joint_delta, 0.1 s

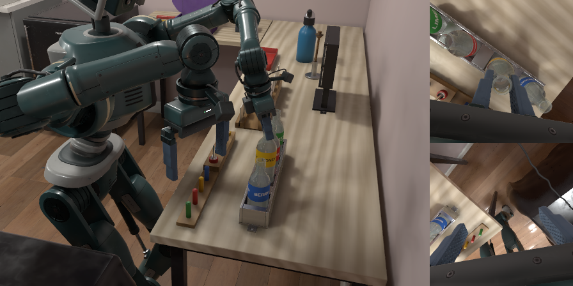R joints 148 64 -126 96 -66 106 -123, 403 -388 344, 0 0 -100, -50 -86 0, 110. L joints 116 11 -110 93 -80 78 -80, 476 16 205, 24 10 -97, 39 -92 0, 25. Torso joints 387. Base. Camera 604 -1051 773, -22 84 -49, 97 26 2

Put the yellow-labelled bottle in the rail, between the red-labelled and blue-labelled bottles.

L480497486507478481514476
